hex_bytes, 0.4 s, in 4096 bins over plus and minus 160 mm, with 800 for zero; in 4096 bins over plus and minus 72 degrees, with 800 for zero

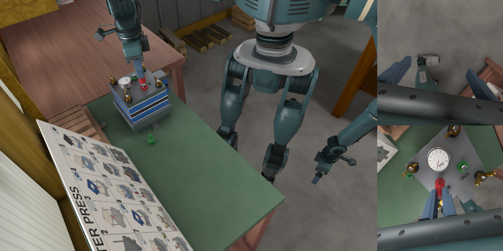R -185 469 635, 0 100 0, -19 0 98, 10. L 521 1037 582, 0 100 1, -61 1 -80, 110. Camera 1533, -5 75 65, 100 7 0

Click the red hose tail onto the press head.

7FD7F989A800800800FF9800800800800800800000
